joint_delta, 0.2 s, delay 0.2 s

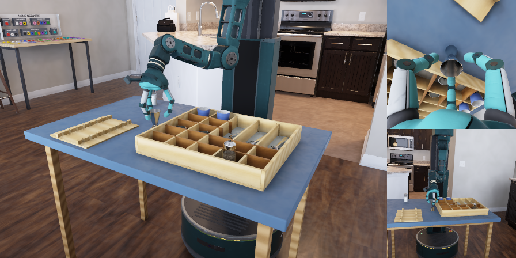R joints 30 2 108 18 -75 154, 416 -159 78, 0 0 -100, -100 5 0, 59, tips 0 -37 152, 33 19 153, -33 19 152. Torso joints 695. Base. Camera 1242 458 415, -81 -45 -36, -49 87 1

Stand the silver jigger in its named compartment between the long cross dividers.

R499499498500503499490t500505500i495497500m504498500
